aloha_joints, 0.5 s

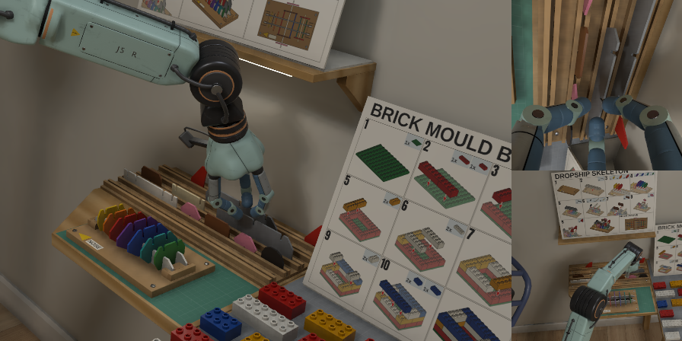R joints 6 24 70 16 55 -22, 665 -11 837, 33 17 -93, 93 14 35, 16, tips 0 -16 147, 14 8 147, -14 8 147. Torso joints 23. Base. Camera 338 -958 1322, 31 87 -39, 95 -29 10
[0.102, 0.412, 1.215, 0.276, 0.968, -0.392, 0.11, 0.000, -0.016, 0.147, 0.014, 0.008, 0.147, -0.014, 0.008, 0.147, 0.023, 0.000, 0.000, 0.000]

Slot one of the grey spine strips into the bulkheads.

[0.096, 0.437, 1.186, 0.314, 0.933, -0.694, 0.11, 0.000, -0.015, 0.146, 0.014, 0.008, 0.147, -0.014, 0.008, 0.146, 0.023, 0.000, 0.000, 0.000]
